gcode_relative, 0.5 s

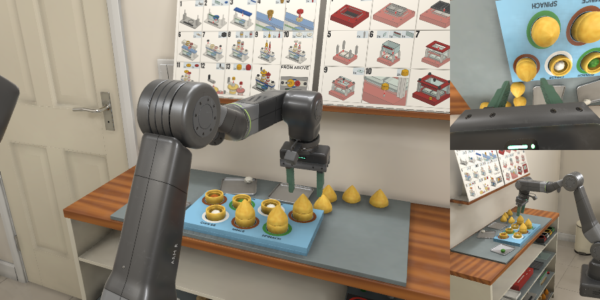R 619 -260 931, 18 -4 -98, 21 98 0, 60. Base. Camera -307 -278 1385, 91 22 -35, 22 -98 -4

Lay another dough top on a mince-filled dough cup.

G91 G1 X40.5 Y-81.1 Z4.0 A-2.1 B-10.4 C0.4 S59.9
